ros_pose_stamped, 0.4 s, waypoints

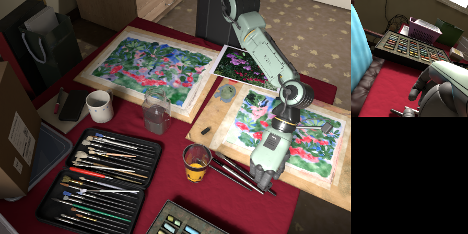R 564 471 49, 10 22 -97, 97 -26 4, 7, tips 22 38 129, 24 75 131, 8 52 90, -13 48 80. Camera 1040 436 817, -54 -33 -77, -52 86 0
pose: {position: {x: 0.5644, y: 0.4705, z: 0.0485}, orientation: {x: -0.785, y: -0.607, z: -0.109, w: 0.056}}
gripper: {position: 0.0068}
thumb: {thumb_x: 0.0222, thumb_y: 0.0378, thumb_z: 0.1287}
index: {index_x: 0.0242, index_y: 0.0752, index_z: 0.1308}
middle: {middle_x: 0.0081, middle_y: 0.0523, middle_z: 0.0900}
ring: {ring_x: -0.0135, ring_y: 0.0480, ring_z: 0.0797}

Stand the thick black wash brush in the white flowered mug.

pose: {position: {x: 0.5677, y: 0.4745, z: 0.0321}, orientation: {x: -0.786, y: -0.606, z: -0.109, w: 0.056}}
thumb: {thumb_x: 0.0220, thumb_y: 0.0371, thumb_z: 0.1284}
index: {index_x: 0.0240, index_y: 0.0752, index_z: 0.1301}
middle: {middle_x: 0.0080, middle_y: 0.0525, middle_z: 0.0905}
ring: {ring_x: -0.0135, ring_y: 0.0479, ring_z: 0.0798}
